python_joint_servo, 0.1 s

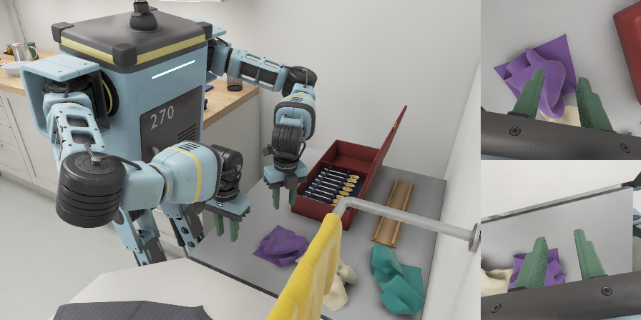R joints 95 38 -107 121 76 -75 -5, 345 -142 128, 1 0 -100, -100 0 -1, 32. L joints 82 23 -92 99 74 -84 37, 407 62 112, 0 0 -100, 65 76 0, 38. Torso joints 511. Base. Camera 747 -718 750, -45 73 -50, 86 51 -2
right.servo_j([1.653, 0.660, -1.871, 2.104, 1.327, -1.306, -0.081])
right.gripper.move(0.032)
left.servo_j([1.437, 0.399, -1.607, 1.733, 1.284, -1.469, 0.647])
left.gripper.move(0.038)
torso.move(0.511)
base.move(0.000, 0.000, 0.000)

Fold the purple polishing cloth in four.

left.servo_j([1.443, 0.451, -1.626, 1.808, 1.279, -1.468, 0.535])
